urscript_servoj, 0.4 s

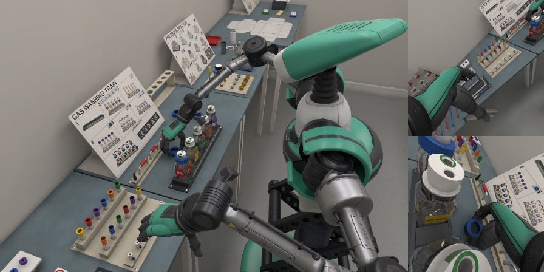R joints 105 51 -121 97 86 -27 8, 552 -164 25, 0 0 -100, 76 65 0, 42, tips 15 18 124, 24 74 125, 6 75 125, -9 41 57, -21 41 53. L joints 109 107 -75 116 105 -79 -8, 378 433 298, -1 0 -100, -94 34 1, 96, tips 15 12 123, 21 -106 124, 4 -106 125, -13 -107 122, -28 -104 102. Torso joints 237. Base. Camera 231 828 908, 15 -77 -62, -98 -18 -2
servoj([1.8245, 0.8858, -2.1150, 1.6957, 1.5020, -0.4712, 0.1390]) # right
rq_move(145) # right
set_thumb([0.015, 0.018, 0.124]) # right
set_index([0.024, 0.074, 0.125]) # right
set_middle([0.006, 0.075, 0.125]) # right
set_ring([-0.009, 0.041, 0.057]) # right
set_little([-0.021, 0.041, 0.053]) # right
servoj([1.9103, 1.8634, -1.3083, 2.0234, 1.8282, -1.3784, -0.1435]) # left
rq_move(0) # left
set_thumb([0.015, 0.012, 0.123]) # left
set_index([0.021, -0.106, 0.124]) # left
set_middle([0.004, -0.106, 0.125]) # left
set_ring([-0.013, -0.107, 0.122]) # left
set_little([-0.028, -0.104, 0.102]) # left
set_torso([0.237])
set_base([0.000, 0.000, 0.0000])

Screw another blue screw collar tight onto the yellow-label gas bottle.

servoj([1.8702, 0.9454, -1.9189, 1.6685, 1.9024, -0.7435, -0.4171]) # right
rq_move(184) # right
set_thumb([0.017, 0.039, 0.120]) # right
set_index([0.023, 0.064, 0.123]) # right
set_middle([0.006, 0.065, 0.122]) # right
set_ring([-0.010, 0.041, 0.057]) # right
set_little([-0.021, 0.042, 0.051]) # right
servoj([1.9098, 1.8626, -1.3091, 2.0224, 1.8278, -1.3776, -0.1440]) # left
set_base([0.000, 0.000, 0.0002])
